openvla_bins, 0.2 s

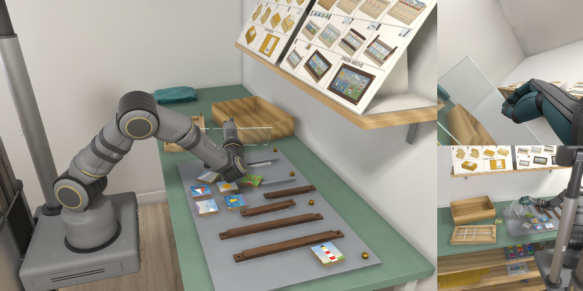R 35 -50 1120, 6 -6 100, -3 -100 -6, 0, tips 14 36 103, 17 46 105, 4 47 105. Base. Camera 631, -3 -89 -45

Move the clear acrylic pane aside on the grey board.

152 128 128 130 176 152 0 128 128 128 128 128 128 128 128 128 128 128 128
